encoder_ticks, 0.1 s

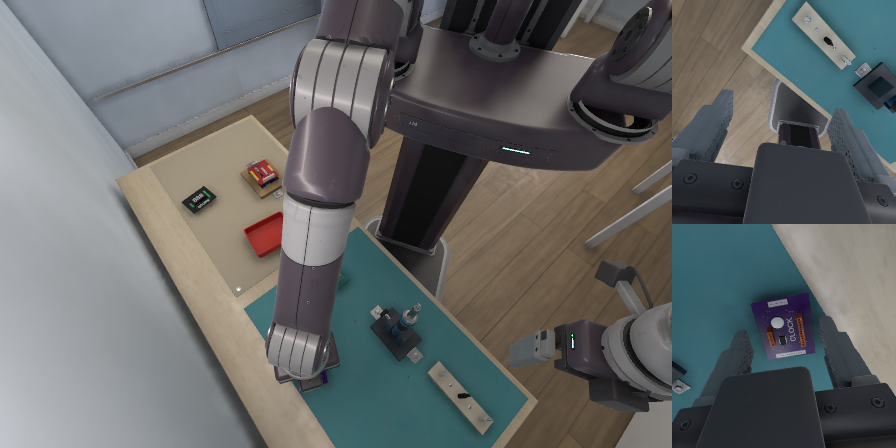R joints -6 57 47 39 0 37 -30, 531 -138 30, 0 0 -100, 58 -81 0, 67. L joints 0 35 12 109 0 23 0, 433 192 185, 0 0 -100, 0 -100 0, 94. Torso joints 791. Base. Camera 583 -79 634, -49 -17 -85, -35 94 2
1979,2694,2578,2494,2049,2470,1709,67,2052,2446,2189,3290,2048,2315,2043,94,791,0,0,2048

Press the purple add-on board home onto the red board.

1980,2717,2572,2483,2049,2463,1708,67,2052,2446,2189,3290,2048,2315,2043,94,791,0,0,2048
